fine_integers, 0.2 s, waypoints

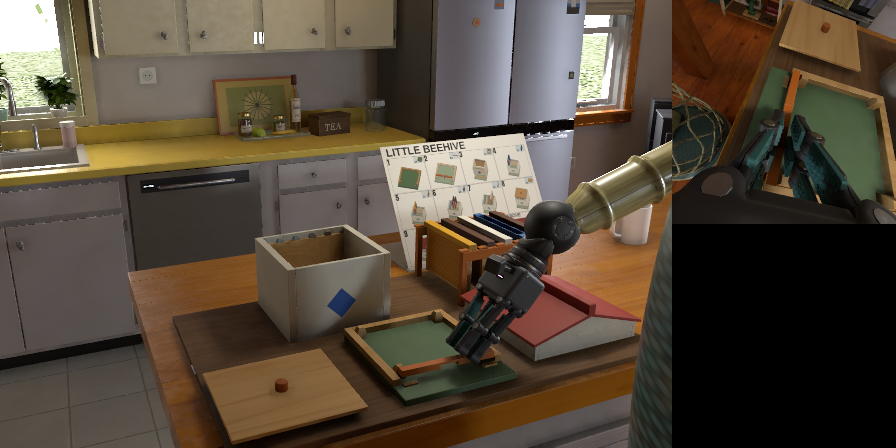R 578 -5 64, 1 65 -76, 100 -2 0, 12. Base. Camera -205 550 567, 88 -37 -30, -39 -92 -1
57833,-508,6426,-18308,-18024,-6733,1223,0,0,0

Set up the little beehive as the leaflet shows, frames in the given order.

57891,-436,5793,-18415,-18166,-6639,849,7,1,-2
